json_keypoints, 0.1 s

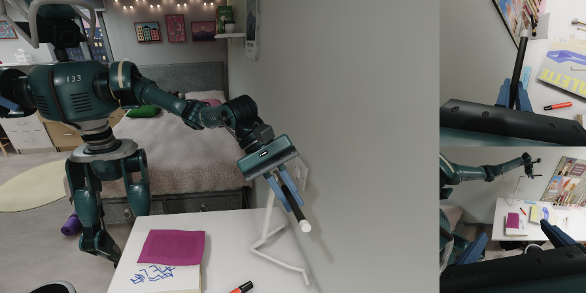R 327 -50 525, 17 85 -50, 94 0 33, 110. L 631 637 370, 62 37 -69, -4 -87 -50, 12. Camera 916 472 655, -88 9 -46, 12 99 -4
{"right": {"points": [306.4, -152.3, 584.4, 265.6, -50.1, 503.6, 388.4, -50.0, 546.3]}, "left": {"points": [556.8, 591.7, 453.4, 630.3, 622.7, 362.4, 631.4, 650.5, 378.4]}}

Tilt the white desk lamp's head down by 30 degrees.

{"right": {"points": [306.6, -151.1, 584.8, 265.7, -49.0, 503.9, 388.5, -48.9, 546.6]}, "left": {"points": [566.5, 595.1, 434.7, 629.1, 626.8, 336.3, 632.4, 650.8, 350.1]}}
